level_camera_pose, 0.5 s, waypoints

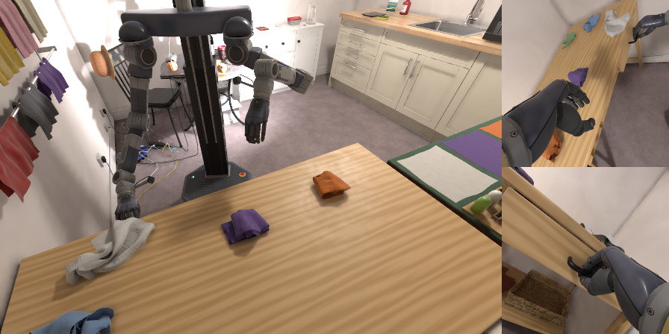R -445 757 500, 29 72 -63, 31 -69 -65, 0, tips 15 45 122, 23 52 124, 5 50 123, -13 52 122, -28 61 109. L -4 502 724, 1 100 0, 32 -1 95, 32, tips 15 -23 124, 21 -71 125, 4 -71 125, -12 -71 122, -28 -73 109. Base. Camera 1449, -2 67 74, 100 3 0
R389689375529572437531431435000t500500500i500500500m500500500r500500500l500500500 L499626431501600500532499595032t500500500i500500500m500500500r500500500l500500500 B500500500

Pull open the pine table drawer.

R387689379529572437530431435000t504527485i497484492m500496498r501494497l502496499 L499625431501600500532499595032m500499500
